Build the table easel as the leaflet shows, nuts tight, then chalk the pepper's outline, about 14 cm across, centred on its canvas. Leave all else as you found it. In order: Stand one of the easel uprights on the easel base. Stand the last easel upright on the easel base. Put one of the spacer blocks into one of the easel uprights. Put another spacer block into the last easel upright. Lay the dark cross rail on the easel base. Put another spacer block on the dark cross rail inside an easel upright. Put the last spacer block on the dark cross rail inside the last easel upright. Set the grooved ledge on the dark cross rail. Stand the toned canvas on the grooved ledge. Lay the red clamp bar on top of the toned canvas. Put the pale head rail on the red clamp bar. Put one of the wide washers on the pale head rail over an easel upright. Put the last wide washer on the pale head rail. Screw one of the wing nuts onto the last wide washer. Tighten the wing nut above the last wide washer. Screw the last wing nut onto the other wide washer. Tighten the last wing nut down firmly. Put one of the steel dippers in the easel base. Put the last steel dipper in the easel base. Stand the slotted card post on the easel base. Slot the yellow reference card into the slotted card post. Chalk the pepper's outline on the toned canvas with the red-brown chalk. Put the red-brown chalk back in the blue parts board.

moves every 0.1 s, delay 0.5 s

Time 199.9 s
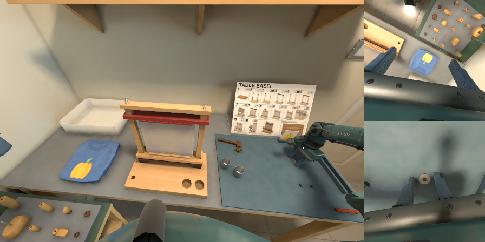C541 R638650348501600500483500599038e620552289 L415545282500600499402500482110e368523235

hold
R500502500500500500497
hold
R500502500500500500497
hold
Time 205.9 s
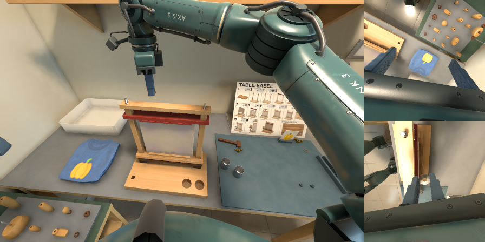C541 R470555351501600501484499599022e534511315 L415545282500600499402500482110e368523235

R500509500
hold
hold
hold
R497503500
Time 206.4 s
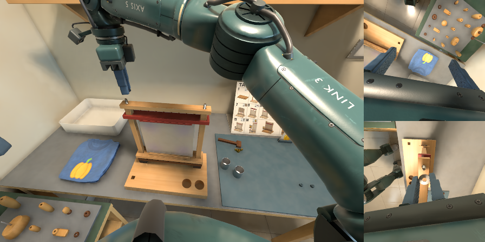C541 R457552346501600502484498599022e523512311 L415545282500600499402500482110e368523235

R494506500
R493507499
R495506499500500501500
R498504500
R500502501
R499502500
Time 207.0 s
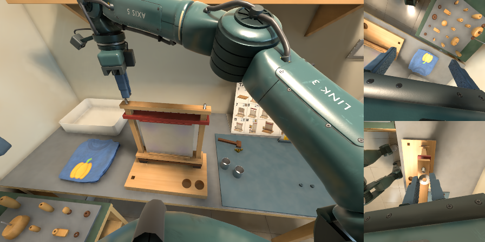C541 R457555346501600502484498599022e523513312 L415545282500600499402500482110e368523235

R499504500
R500504500
R501504500
hold
hold
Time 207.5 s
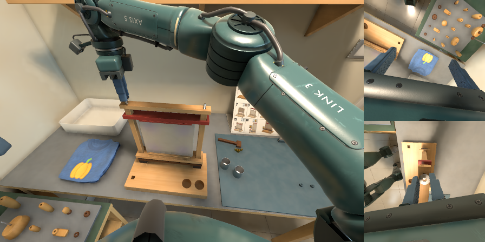C541 R455557345500600502484498599022e521514311 L415545282500600499402500482110e368523235

hold
R500503500
R500506500
R500507500
R500506500
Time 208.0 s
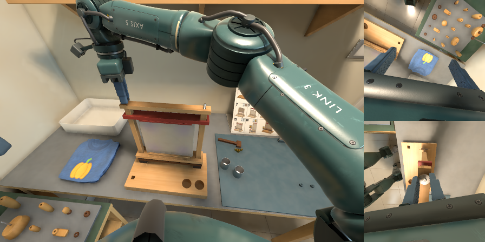C541 R455559345500600502484498599022e522515312 L415545282500600499402500482110e368523235

R500504500
hold
hold
R500501500500501500510
hold
